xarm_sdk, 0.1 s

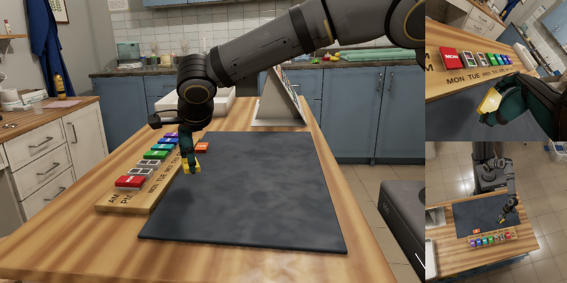R 579 -36 69, -1 0 -100, 38 -93 -1, 52, tips 13 7 105, 20 72 105, 5 72 105. Base. Camera 418 549 332, 17 -92 -34, -99 -16 -6
arm.set_servo_cartesian([579.3, -36.3, 68.6, -179.7, 0.4, 22.3])
arm.set_gripper_position(550)
arm.move_thumb(12.5, 6.9, 104.7)
arm.move_index(19.8, 71.6, 105.2)
arm.move_middle(4.9, 71.7, 105.0)
base.move(0.0, 0.0, 0.0)

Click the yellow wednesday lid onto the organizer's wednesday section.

arm.set_servo_cartesian([615.9, -58.2, 68.3, -179.7, -0.1, 41.8])
arm.set_gripper_position(393)
arm.move_thumb(14.1, 34.9, 99.6)
arm.move_index(18.9, 57.5, 103.6)
arm.move_middle(4.7, 57.5, 102.1)
